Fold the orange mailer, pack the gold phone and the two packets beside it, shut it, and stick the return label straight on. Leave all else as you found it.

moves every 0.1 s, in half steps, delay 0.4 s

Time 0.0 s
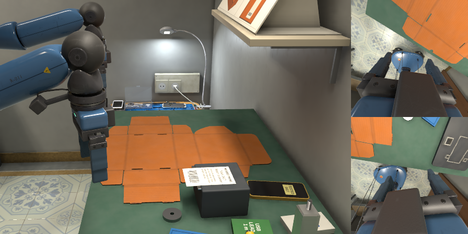C523 R459602413500600500542500409094e383566416 L439602529500600500542500409094e361556521

hold
B502502498
B506507492
B512514483
B518521475
B524526468
B528531463
B531534459
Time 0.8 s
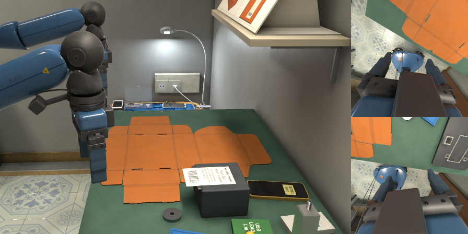C523 R459602412500600500540500408094e383566417 L441601529500600500540500408094e362556522

B533536456
B534536455
B534535456
B532534458
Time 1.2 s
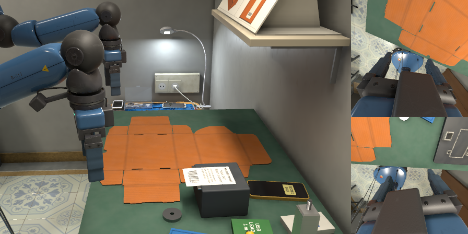C523 R459602414500600500530500405094e383566425 L453602532500600500530500405094e372556531

B529531461
B524527466
B520522473
B514516481
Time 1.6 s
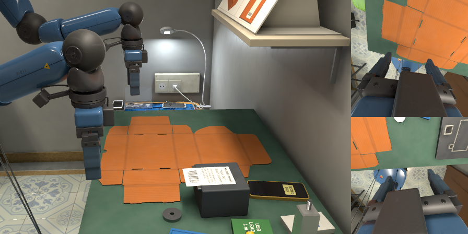C523 R459602416500600500515500401094e387566440 L471602533500600500516500401094e394556546

B508509488
hold
hold
hold
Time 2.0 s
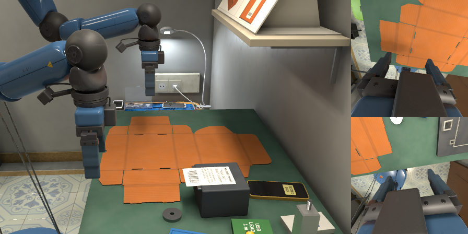C523 R460602417500600500507500400094e389566446 L481602533499600500507500400094e403556551

hold
hold
hold
hold
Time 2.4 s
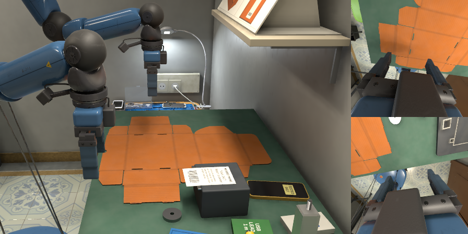C523 R459602416500600500506500400094e389566447 L482602532500600500506500400094e406556552

hold
hold
R523494537499500497476 L459488470487500499460
R548490577500500496500 L419478443472500498460
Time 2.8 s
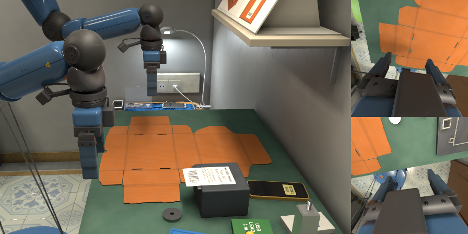C523 R459602416500600500506500400094e389566447 L482602532500600500506500400094e406556552

R557486592500500496500 L403476438468500498460
R558486593502500496500 L401476437468500498500
R557486590502500496500 L402476435468500498500
R558488589502500496500 L404476431468500498460
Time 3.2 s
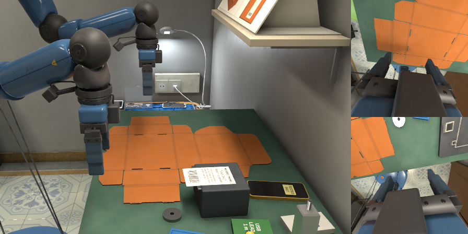C523 R463601422501600500506499400094e390566448 L476600527500600493506493400094e403558553

R559488587502500496500 L404476431467500500460
R558488589503498495500 L410478437469500501460
R556488590501500494500 L442486462480500500463
R556486590500500496500 L479494488
